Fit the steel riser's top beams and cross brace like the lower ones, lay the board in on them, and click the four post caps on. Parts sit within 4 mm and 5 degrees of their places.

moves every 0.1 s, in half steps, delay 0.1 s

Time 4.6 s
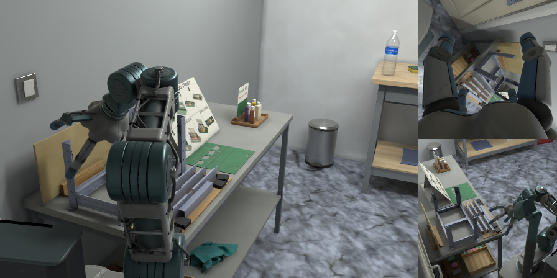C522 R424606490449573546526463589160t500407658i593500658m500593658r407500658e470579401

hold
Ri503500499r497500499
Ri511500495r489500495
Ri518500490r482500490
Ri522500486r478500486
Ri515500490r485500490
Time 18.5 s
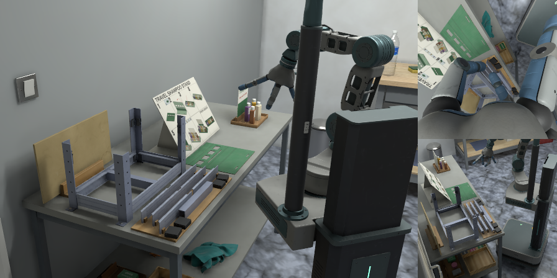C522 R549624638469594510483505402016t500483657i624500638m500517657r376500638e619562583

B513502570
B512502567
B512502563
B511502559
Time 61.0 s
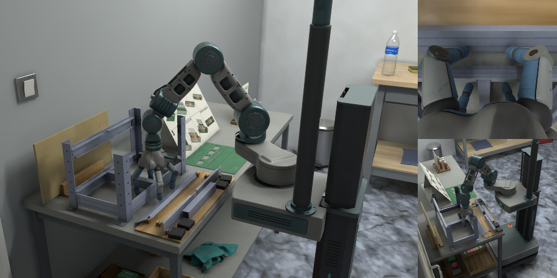C522 R450693596501600499406500465107t500438657i562500657m500565658r436500658e496573602

R526518489t500493501
R526518489i507500501
R527518490t500492500i507500500
R525518491t500491500i508500500
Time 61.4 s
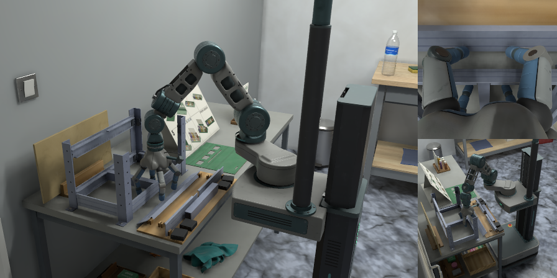C522 R452693594501600499407501464107t500438658i562500658m500565658r436500658e498572602

R523518491i509500500
R519518494t500490500
R519518494i510500500
R519518494t500489500
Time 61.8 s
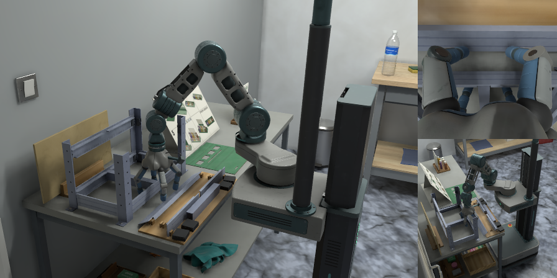C522 R453693594501600499407501464107t500438658i562500658m500565658r436500658e498572602

Ri511500500
Rt500488500i512500500
hold
Rt500487500i513500500
Ri513500500
Rt500486499i514500499
R519518494i515500499
R521518494t500485499
Ri515500499
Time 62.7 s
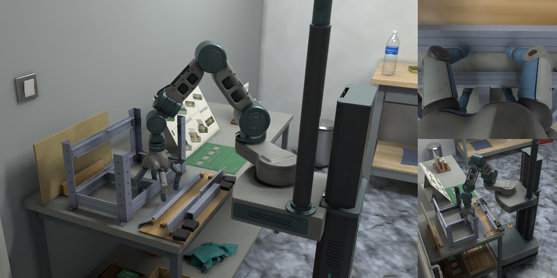C522 R454693594501600499407501464109t500437657i562500658m500565658r436500658e498572602

Rt500486499i515500499
R514514497i516500499
R510508498
R506500499t500487499
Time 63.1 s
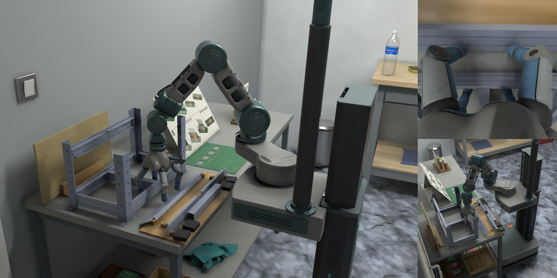C522 R453692594501600499406501465115t500431657i568500658m500565658r436500658e499572602

R504490499i510500499
R502468500t500508501i490500501m500491500r509500500
R500446500t500524500i469500499m500477498r523500498
R507438496t500532497i456500494m500464493r536500493
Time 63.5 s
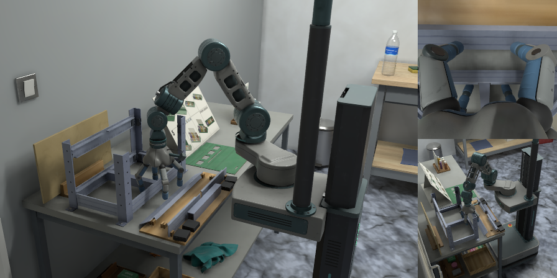C522 R454684594500600500406500465090t500442657i555500658m500551657r449500657e503569602

R517444492500500498500t500502500i500500499m500497500r503500500
R524462489499500494500t500503501i502500501m500497501r502500501
R526482487496500493500t500510501i499500502m500500502r500500502
R526496487496500493500t500512500i489500501m500496501r503500501
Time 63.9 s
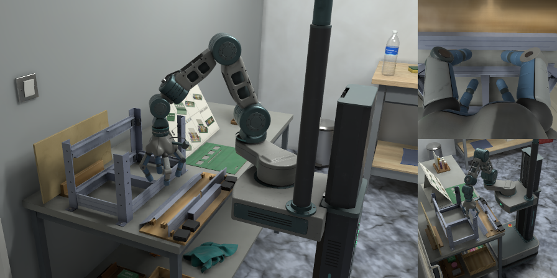C522 R458677591503600498406502465074t500450658i549500657m500543657r457500657e510565603

R526500489496500493500t500512500i489500500m500496501r504500501
R524504489496500493500t500505500i495500500m500497500r503500500
R520506490496500491500t500504499i494500499m500494499r506500499
R515512493496500493500t500512496i480500493m500480493r520500493
